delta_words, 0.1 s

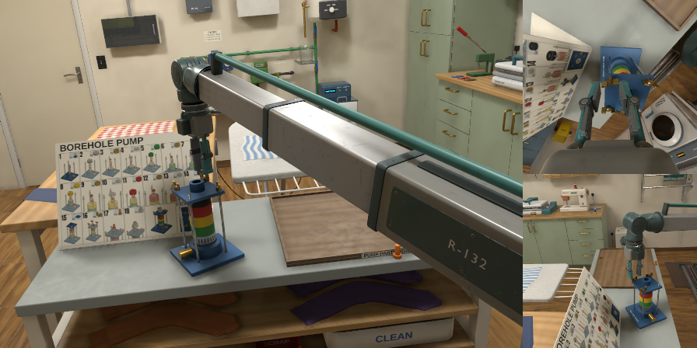R -174 356 1054, 0 100 0, 61 0 -80, 31. Camera 581, -3 35 94, 100 8 0

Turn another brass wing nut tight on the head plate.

R right 0 ccw 37
